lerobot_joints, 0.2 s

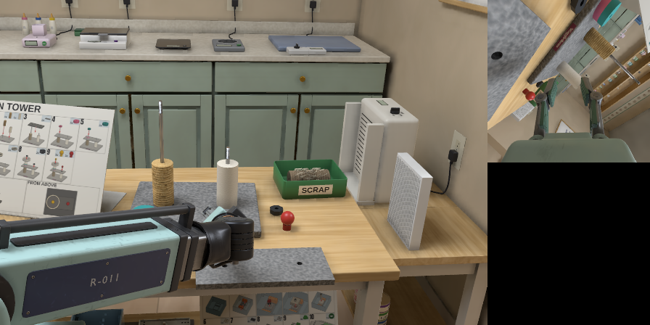R joints 50 75 12 12 75 -53 -46, 559 -337 826, 93 10 -36, 20 69 69, 43. Torso joints 543. Base. Camera -460 -279 1405, 91 -10 -39, -10 -99 3
{"j1.pos": 50.3, "j2.pos": 74.9, "j3.pos": 11.5, "j4.pos": 11.5, "j5.pos": 74.9, "j6.pos": -53.5, "j7.pos": -45.6, "grip.pos": 45, "t1.pos": 543.0, "forward.pos": 0.0, "left.pos": 0.0, "turn_left.pos": 0.0}

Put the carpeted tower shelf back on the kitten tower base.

{"j1.pos": 58.6, "j2.pos": 69.9, "j3.pos": 10.2, "j4.pos": 10.2, "j5.pos": 85.8, "j6.pos": -59.8, "j7.pos": -42.8, "grip.pos": 45, "t1.pos": 543.0, "forward.pos": 0.0, "left.pos": 0.2, "turn_left.pos": 0.0}
